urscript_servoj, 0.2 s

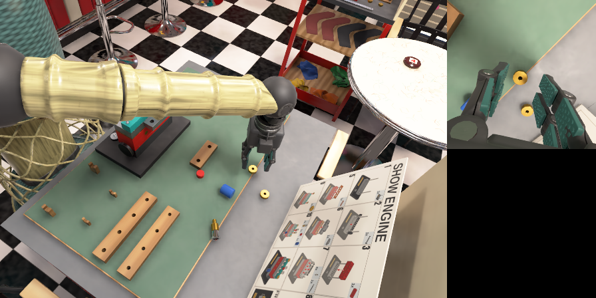R joints 110 0 60 68 121 72 -62, 838 186 68, 1 0 -100, 86 50 1, 47. Torso joints 559. Base. Camera 970 -283 724, -27 54 -80, 82 56 10
servoj([1.9237, 0.0004, 1.0479, 1.1947, 2.1135, 1.2506, -1.0852])
rq_move(147)
set_torso([0.559])
set_base([0.000, 0.000, 0.0000])

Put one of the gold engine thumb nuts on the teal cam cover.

servoj([1.9064, 0.0005, 1.0403, 1.1984, 2.1006, 1.2335, -1.0808])
